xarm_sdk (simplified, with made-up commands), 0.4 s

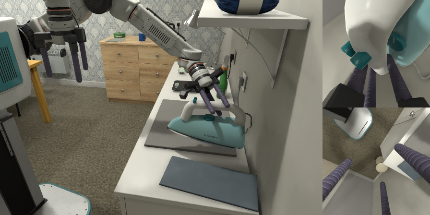R 432 56 347, 0 0 -100, 0 100 0, 116. L 881 222 222, 62 -59 -51, -3 63 -77, 44. Camera 941 -445 575, -33 82 -47, 93 38 0
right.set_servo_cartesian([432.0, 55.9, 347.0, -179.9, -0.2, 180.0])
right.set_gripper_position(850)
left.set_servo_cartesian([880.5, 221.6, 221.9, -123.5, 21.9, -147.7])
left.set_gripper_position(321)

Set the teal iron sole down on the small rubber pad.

right.set_servo_cartesian([431.4, 55.2, 347.1, -180.0, -0.1, 180.0])
left.set_servo_cartesian([916.9, 136.5, 217.0, -123.9, 21.5, -149.7])
left.set_gripper_position(253)
